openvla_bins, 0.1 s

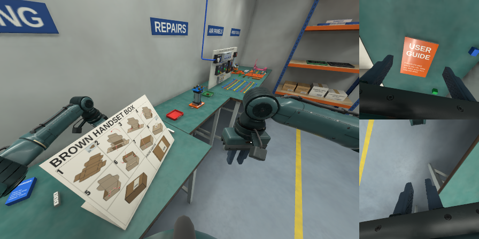R 182 133 394, 0 82 58, -100 1 -1, 24. L -382 83 641, 11 71 69, -82 -33 47, 95. Base. Camera 499, 0 -82 -57

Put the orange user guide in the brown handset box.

128 128 128 128 128 128 55 129 135 134 128 128 128 215 128 128 128
